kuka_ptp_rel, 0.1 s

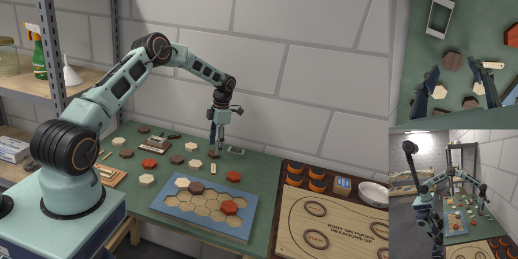R joints 4 60 -28 65 28 62 21, 631 -198 43, 0 1 -100, -81 -59 0, 72. Torso joints 404. Base. Camera -383 -426 657, 84 27 -47, 35 -93 8

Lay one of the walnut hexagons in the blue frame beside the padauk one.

PTP_REL {A1 0.12, A2 0.43, A3 0.16, A4 -0.07, A5 0.09, A6 -0.39, A7 -0.06}
